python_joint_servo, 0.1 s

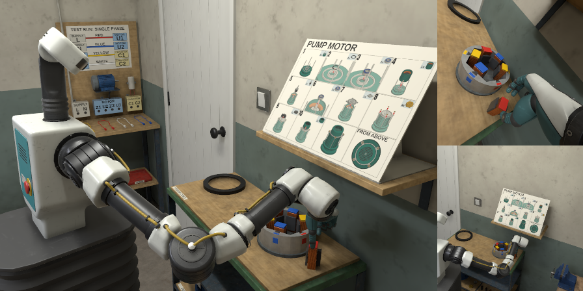R joints 26 62 88 83 -74 -31, 517 -497 111, 9 5 -99, 86 50 10, 45, tips 15 16 124, 24 77 126, 6 76 125, -10 40 66, -21 39 60. Torso joints 326. Base. Camera -241 -1025 693, 59 74 -33, 78 -63 -1
arm.servo_j([0.451, 1.079, 1.532, 1.449, -1.297, -0.548])
arm.gripper.move(0.045)
arm.move_thumb(0.015, 0.016, 0.124)
arm.move_index(0.024, 0.077, 0.126)
arm.move_middle(0.006, 0.076, 0.125)
arm.move_ring(-0.010, 0.040, 0.066)
arm.move_little(-0.021, 0.039, 0.060)
torso.move(0.326)
base.move(0.000, 0.000, 0.000)

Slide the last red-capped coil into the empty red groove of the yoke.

arm.servo_j([0.428, 1.059, 1.519, 1.435, -1.273, -0.570])
arm.gripper.move(0.037)
arm.move_thumb(0.015, 0.021, 0.124)
arm.move_index(0.024, 0.071, 0.126)
arm.move_middle(0.006, 0.072, 0.125)
